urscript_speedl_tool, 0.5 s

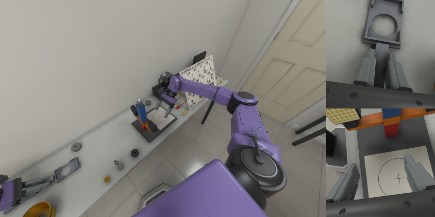R -12 545 446, -45 78 -44, -70 0 72, 78. L -576 638 78, 52 71 48, 68 0 -73, 22. Base. Camera 659, 0 75 66, 100 0 0

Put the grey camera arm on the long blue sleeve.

speedl(in_tool([0.000, 0.000, 0.000, 0.00, 0.00, 0.00]), a=5) # right
rq_move(44) # right
speedl(in_tool([0.051, 0.000, -0.052, 0.00, 0.00, 0.00]), a=5) # left
rq_move(224) # left
set_base([0.000, 0.000, 0.000])
